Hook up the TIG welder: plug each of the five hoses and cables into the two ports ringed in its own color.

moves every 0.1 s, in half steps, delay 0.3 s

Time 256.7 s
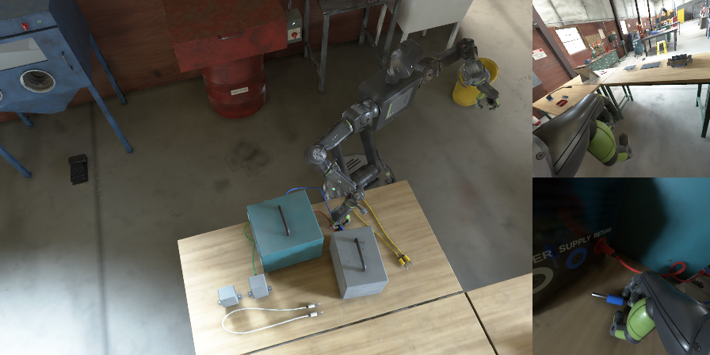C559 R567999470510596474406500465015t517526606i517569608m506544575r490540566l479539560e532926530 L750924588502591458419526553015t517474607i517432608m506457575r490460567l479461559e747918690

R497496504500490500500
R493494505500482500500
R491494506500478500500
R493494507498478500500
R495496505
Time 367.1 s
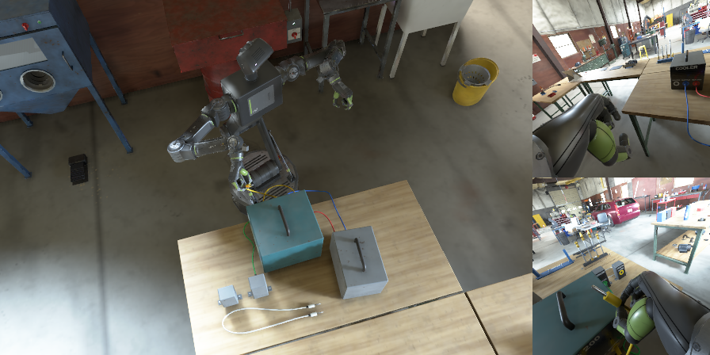C559 R450925485556568453435500424000t517535606i519553608m507545563r490543555l478542551e369912534 L571924598500591458421526556015t517474607i517432608m506457575r490460567l479461559e574920700

Rt502515492i503486491 B507487504
Rt503517491i503485489 B514475507
Rt503518490i503484488 B519463509
Rt503519489i504483487 B523453511
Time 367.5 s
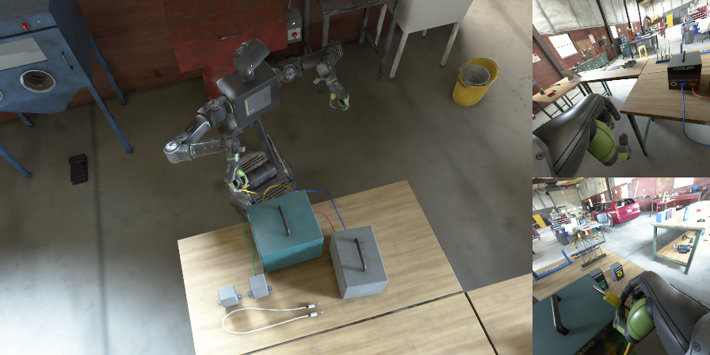C559 R448924485556568453436500423000t517535606i520553608m507545563r490543555l478542551e364912532 L568925597500591458421526556015t517474607i517432608m506457575r490460567l479461559e569920698

B526447512
R498500498500498500500 B528444513
B528446513
Rt503516491i504485490 B526449513
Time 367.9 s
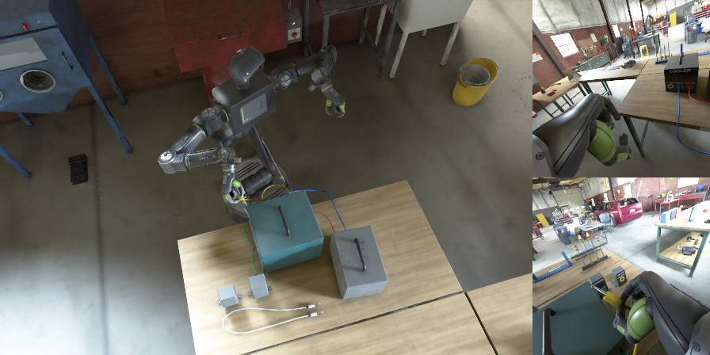C559 R443925467557568454438500422000t517536606i519553608m507545563r490543555l478542551e358913516 L560925584501591458420526554015t517474607i517432608m506457575r490460567l479461559e560918688

Rt502512494i502489493m500500499l500500499 B523456512
Rt502509496i502491495 B518464509
B512475506
Rt502512494i502489493l501500500 B506487503
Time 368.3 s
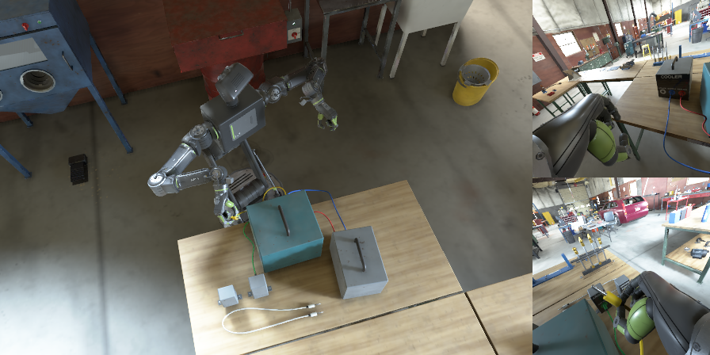C559 R437925443559568457441500419000t517536606i519553608m507545563r490543555l478542551e351913489 L550925564503591458418526550015t517474607i517432608m506457575r490460567l479461559e545919668

Rt502515492i503487491m500500501
Rt502516491i503485490
Rt503518490i504484488
Rt503519489i504483487
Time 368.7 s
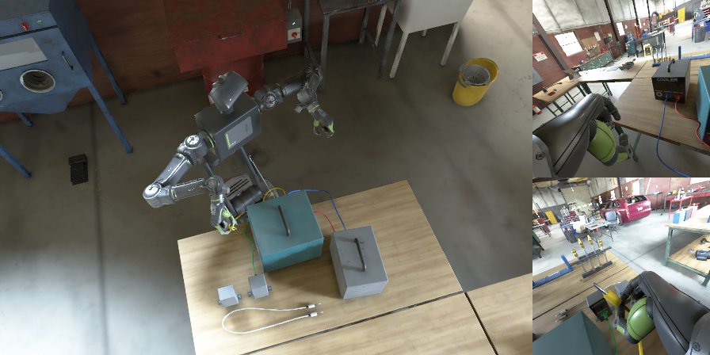C559 R435925434560568458443500418000t517535606i519553608m507545562r490543555l478542550e348912475 L545924556504591459417526549015t517474607i517432608m506457575r490460567l479461559e539920658

hold
hold
hold
hold
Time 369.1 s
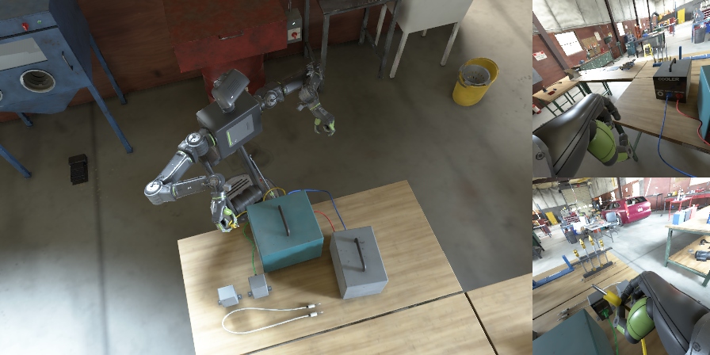C559 R436924436560568458443500418000t517536606i519553608m507545563r490543555l478542550e348913476 L547925558503591458417526549015t517474607i517432608m506457575r490460567l479461559e539919659

hold
R486494501500504498500
R466490498503508496500
R442484493505512493500
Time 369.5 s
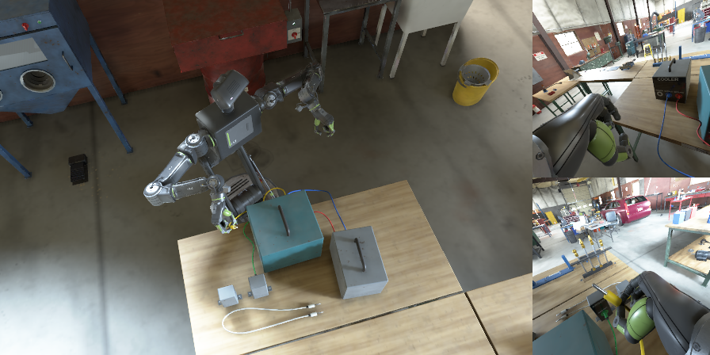C559 R436925435560568458443500418000t517536606i519553608m507545563r490543555l478542550e348913476 L546925557504591458417526549015t517474607i517432608m506457575r490460567l479461559e538919659

R422478492506516489500
R412476492506520487500
R412476492506520487500
R414476490506520487500
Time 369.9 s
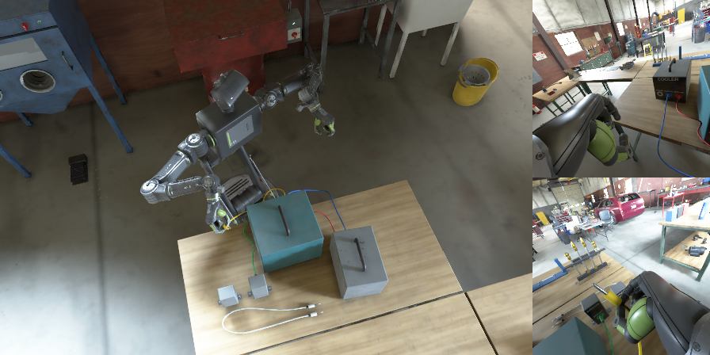C559 R427923434560567456437505422000t517536606i519553608m507545563r490543555l478542550e344913479 L546925557503591458417526549015t517474607i517432608m506457575r490460567l479461559e538919659

R416478491506520489500
R416478491508520489500
R414478490508520489500
R414476490506520489500
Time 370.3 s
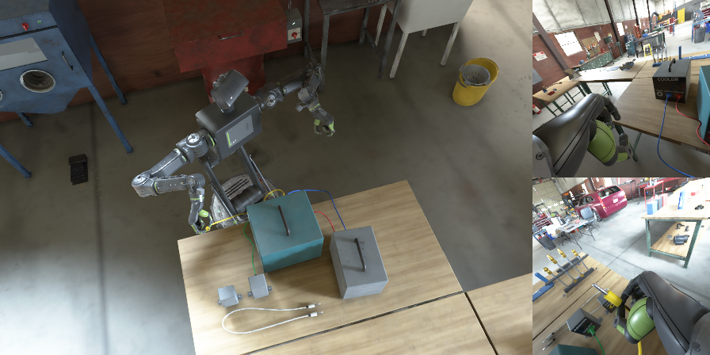C559 R409918431559563450427515433000t517536606i519553608m507545563r490543555l478542550e332914488 L546925557504591458417526549015t517474607i517432608m506457575r490460567l479461559e538919659

R416476491506520487500
R416478491506520487500
R416478491506520489500e481510525
R416476491506520489500e488510522
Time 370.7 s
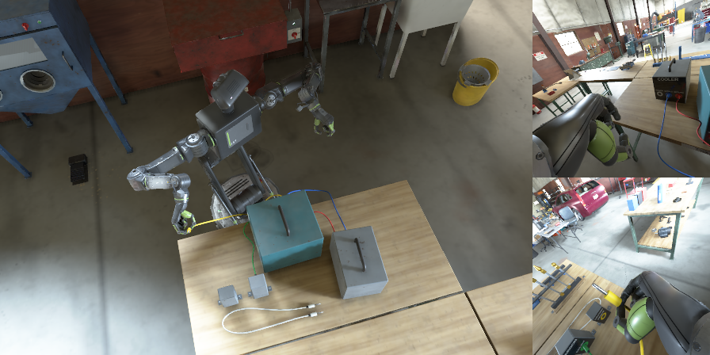C559 R390913428557561445420525446000t517536606i519553608m507545563r490543555l478542550e325915497 L546924557504591458417526549015t517474607i517432608m506457575r490460567l479461559e538919659

R420478491506518489500e493510517
R430480493506516491500
R442484493505514493500
R458488494503512494500
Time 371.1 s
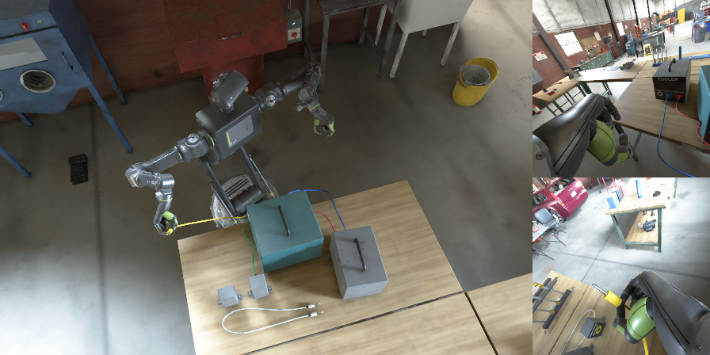C559 R372909426554559440416535459000t517536606i519553608m507545563r490543555l478542550e321917503 L546924557504591458417526549015t517474607i517432608m506457575r490460567l479461559e538919659

R472490497503508496500
hold
R498496502
hold
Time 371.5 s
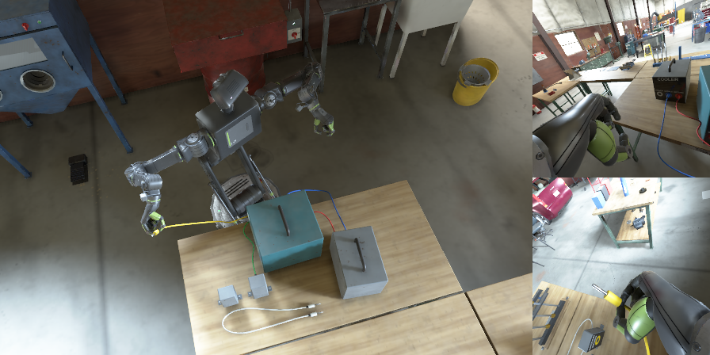C559 R360906424551558437415542469000t517536606i519553608m507545563r490543555l478542550e319918505 L546924557504591458417526549015t517474607i517432608m506457575r490460567l479461559e538919659

hold
R501512506500500498500
R501530514504500499500
R501556527507500497500
R502576535509500498500
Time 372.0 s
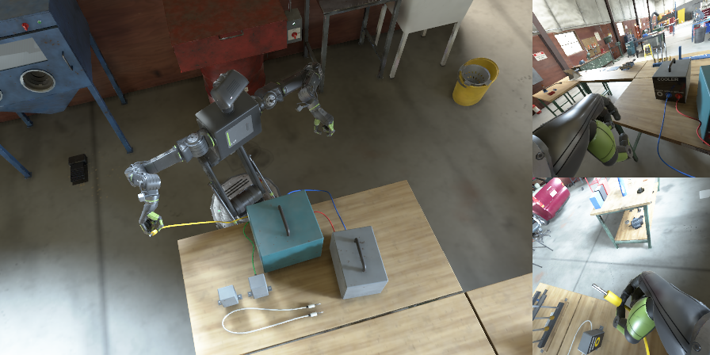C559 R359906424551558437414542470000t517536606i519553608m507545563r490543555l478542550e319918505 L546924557504591458417526549015t517474607i517432608m506457575r490460567l479461559e538919659

R501584539511500498500e480520551
R503586539511498496500
R505586540511498496500
R503586539513500498500t503517490i504484489
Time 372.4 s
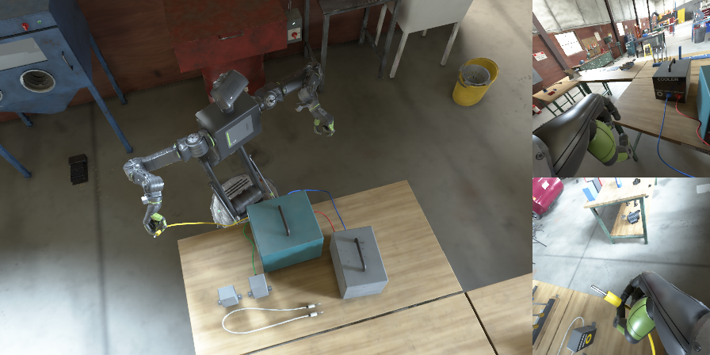C559 R360920430552561440415545472000t517536606i519553608m507545563r490543555l478542550e315920513 L546924557504591458417526549015t517474607i517432608m506457575r490460567l479461559e538919659

R503586537513500498500t503519489i504483488e489512547
R503588537511500496500e494516544
R503586537511500496500
R501584537511500498500
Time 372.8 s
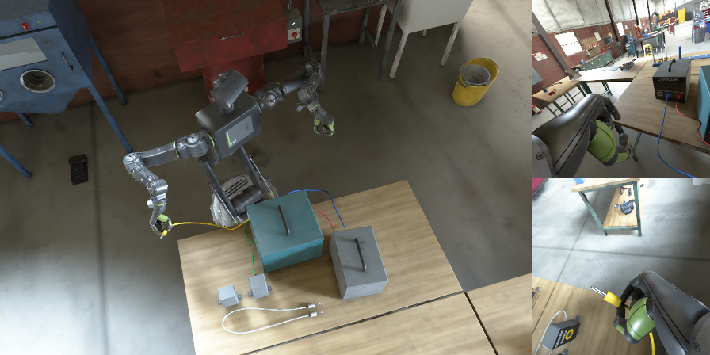C559 R360939438553564445416549476000t517536606i519553608m507545563r490543555l478542550e312923524 L546924558504591458417526549015t517474607i517432608m506457575r490460567l479461559e538919659

R501586537511498498500
R501586537511500498500t502515492i503486491m500500499e498508532
R503586537513500498500e497508528
R503584537513500496500t503517491i504484489e500508522
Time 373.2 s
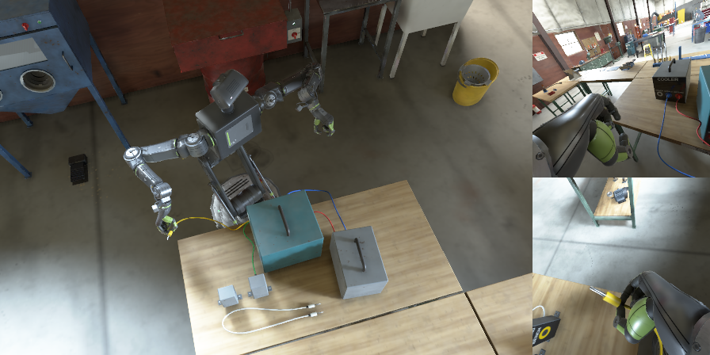C559 R361958446555567450417553480000t517536606i519553608m507545563r490543555l478542550e310926534 L546924558504591458417526549015t517474607i517432608m506457575r490460567l479461559e539920659

R502574531511500498500t503519489i504483487
R502560525506500499500m500500501
R503542519506500499500
R501528514t502515492i503486491
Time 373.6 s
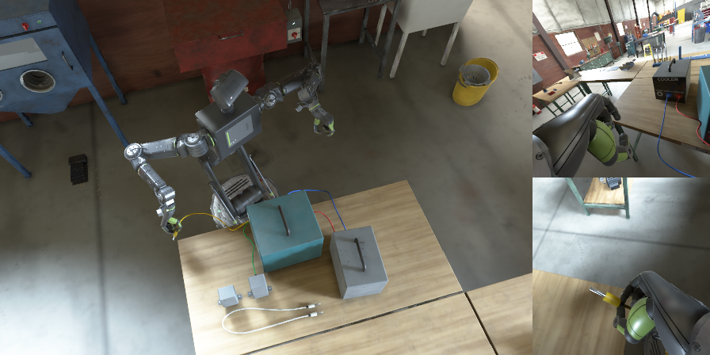C559 R361977454557569456419556484000t517536606i519553608m507545562r490543555l478542550e310927540 L546924558504591458417526549015t517474607i517432608m506457575r490460567l479461559e539919659

R501514506t501510495i502490494m500501499
Rt501509496i502491495
hold
Rm500499500
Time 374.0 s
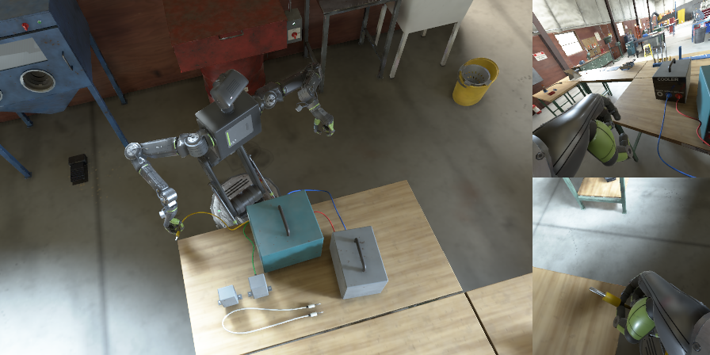C559 R361986458557571458419557486000t517536606i519553608m507545563r490543555l478542550e310927542 L546924558504591458417526549015t517474607i517432608m506457575r490460567l479461559e539919659

hold
hold
hold
hold
R502498498
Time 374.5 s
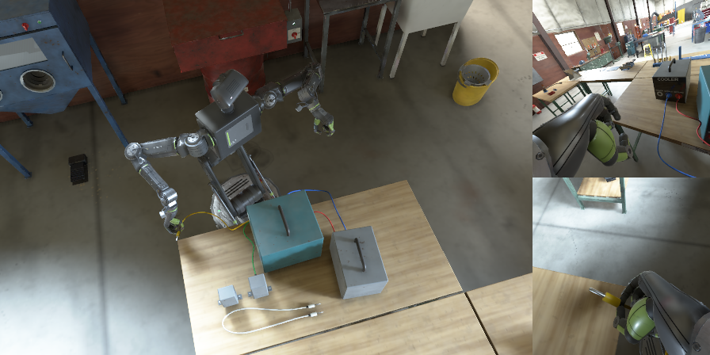C559 R361986458557571458419557486000t517535606i519553609m507545562r490543555l478542550e310927542 L546924558504591458417526549015t517474607i517432608m506457575r490460567l479461559e539919659

hold
R500500498
R500500498
hold
R504498499
R512500492502496502500
R526502480503492505500
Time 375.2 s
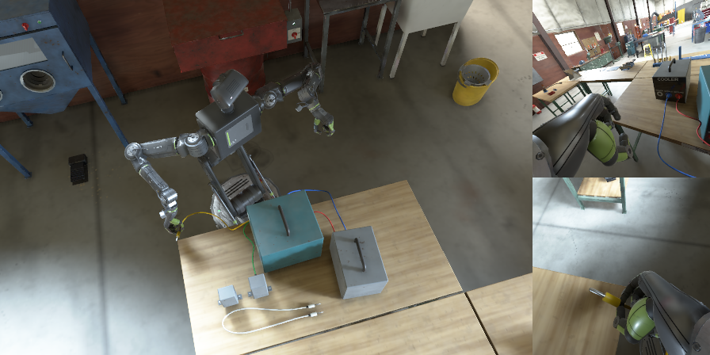C559 R362986458557571458419557486000t517535606i519553609m507545562r490543555l478542550e310927542 L546924558504591458417526549015t517474607i517432608m506457575r490460567l479461559e539919659

R545506464503486507500e508498426
R562510451504480511500e517500399
R567510445504478513500
R568508443504480513500
